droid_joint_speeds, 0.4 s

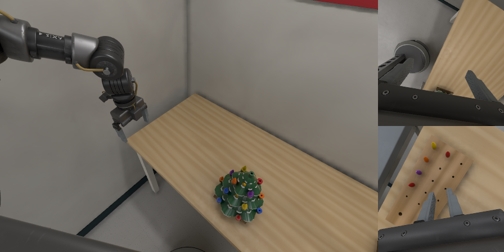R joints 71 76 -124 83 -57 0 -94, 222 -655 97, -33 -7 -94, -22 98 0, 25. L joints 114 38 -126 110 -64 11 49, 501 300 338, 0 0 -100, 94 -34 0, 110. Torso joints 939. Base. Camera 128 15 814, 66 13 -74, 19 -98 0

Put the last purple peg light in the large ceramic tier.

[-0.37, 0.01, -0.10, -0.52, 0.44, 0.33, -0.35, 0.77, 0.00, 0.00, 0.00, -0.01, 0.00, 0.00, -0.01, 0.00, 0.000, 0.000, 0.000, 0.000]
